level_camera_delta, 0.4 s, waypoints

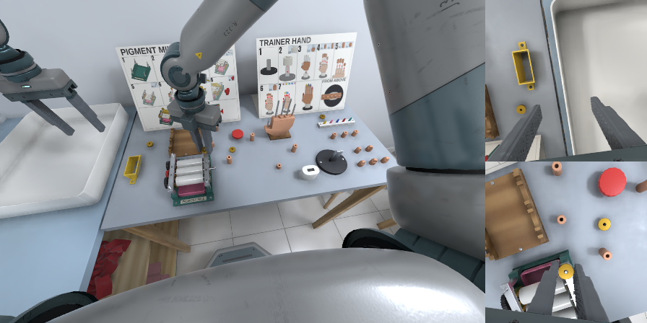R -125 418 346, -1 100 0, 95 1 -32, 24. L -489 353 371, 0 100 1, -99 0 -17, 80. Camera 500, 0 82 57, 100 0 0

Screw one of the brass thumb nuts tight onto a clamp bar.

R500500500500469499515 L500500500
